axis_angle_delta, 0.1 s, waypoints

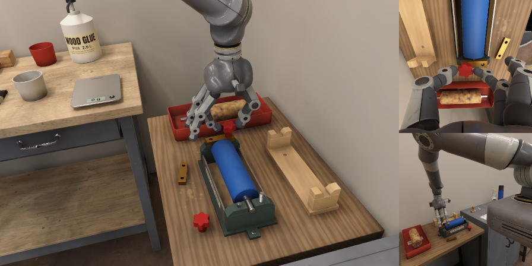R 625 132 124, 0 0 -100, -99 15 0, 35, tips 0 -30 175, 30 94 176, 0 28 178, -30 97 176. Base. Camera 389 -478 564, 21 79 -58, 95 -30 -7

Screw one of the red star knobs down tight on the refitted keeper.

position: -0.3 0.0 1.9; rotation: 0.13 -0.25 -0.96 0.2; gripper: 7.3; thumb: 0.0 -2.1 0.0; index: 0.0 2.0 -1.1; middle: 0.0 2.1 0.0; ring: 0.0 2.0 -1.3
base: 0.1 0.0 0.0
